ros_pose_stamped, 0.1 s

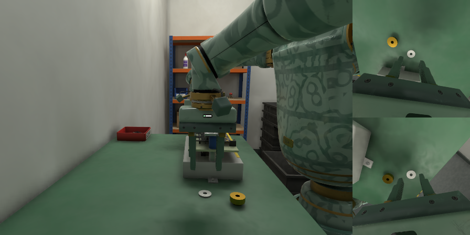R 412 -261 43, -1 0 -100, 66 -75 0, 42. L 436 208 73, 0 0 -100, 100 -8 0, 42. Base. Camera 498 654 249, 0 -99 -17, -100 0 0
right_pose: {position: {x: 0.4118, y: -0.2609, z: 0.0428}, orientation: {x: 0.937, y: 0.350, z: -0.005, w: 0.001}}
right_gripper: {position: 0.0419}
left_pose: {position: {x: 0.4359, y: 0.2084, z: 0.0727}, orientation: {x: -0.734, y: -0.679, z: 0.002, w: 0.000}}
left_gripper: {position: 0.0423}
base: {forward: 0.0000, left: 0.0000, turn_left: 0.000}

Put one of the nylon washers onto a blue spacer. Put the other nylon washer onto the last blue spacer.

right_pose: {position: {x: 0.4113, y: -0.2607, z: 0.0303}, orientation: {x: 0.937, y: 0.350, z: -0.003, w: 0.001}}
left_pose: {position: {x: 0.4351, y: 0.2076, z: 0.0332}, orientation: {x: -0.732, y: -0.681, z: 0.001, w: -0.002}}
base: {forward: -0.0001, left: -0.0001, turn_left: 0.000}
